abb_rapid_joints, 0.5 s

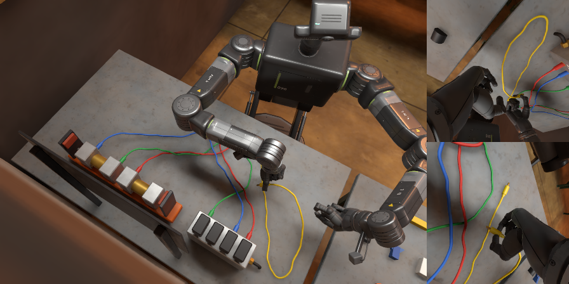R joints 99 21 -81 98 -83 88 72, 478 -5 908, 56 21 -80, -82 5 -56, 3, tips 21 34 106, 18 57 107, 7 45 63, -10 43 56, -22 42 51. L joints 108 37 -89 67 -53 98 -74, 537 140 1001, -36 -86 -35, -3 -36 93, 14, tips 17 -26 107, 18 -68 108, 6 -43 74, -10 -41 66, -21 -39 60. Torso joints 197. Base. Camera 855 -111 1943, -43 -11 -90, -29 96 2
T_ROB_R: MoveAbsJ [99.0,21.3,-80.9,97.9,-82.7,88.4,72.3], vmax, fine, tool0;
T_ROB_R: g_MoveTo 2.7;
T_ROB_R: Set_thumb [20.8,33.5,106.4];
T_ROB_R: Set_index [18.5,57.3,107.2];
T_ROB_R: Set_middle [6.5,45.2,62.9];
T_ROB_R: Set_ring [-10.5,42.9,55.9];
T_ROB_R: Set_little [-22.0,42.1,50.9];
T_ROB_L: MoveAbsJ [107.9,37.4,-88.5,66.9,-52.5,98.0,-73.7], vmax, fine, tool0;
T_ROB_L: g_MoveTo 14.2;
T_ROB_L: Set_thumb [17.2,-26.3,106.6];
T_ROB_L: Set_index [17.6,-67.8,107.5];
T_ROB_L: Set_middle [6.1,-43.1,73.7];
T_ROB_L: Set_ring [-9.6,-40.5,65.6];
T_ROB_L: Set_little [-21.1,-38.7,59.7];
Set_torso [197.5];
Set_base [0.0,0.0,0.0];

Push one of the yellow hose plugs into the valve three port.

T_ROB_R: MoveAbsJ [102.5,18.8,-85.2,94.6,-86.6,96.0,53.0], vmax, fine, tool0;
T_ROB_R: g_MoveTo 0.0;
T_ROB_R: Set_thumb [21.1,44.2,100.8];
T_ROB_R: Set_index [20.4,47.4,101.4];
T_ROB_R: Set_middle [6.6,45.3,63.0];
T_ROB_R: Set_ring [-10.7,43.2,55.8];
T_ROB_R: Set_little [-21.6,42.1,50.9];
T_ROB_L: Set_thumb [17.2,-26.1,106.6];
T_ROB_L: Set_middle [6.1,-43.6,73.1];
T_ROB_L: Set_ring [-9.6,-40.6,65.6];
T_ROB_L: Set_little [-20.9,-38.7,59.8];
Set_base [0.1,0.0,0.0];
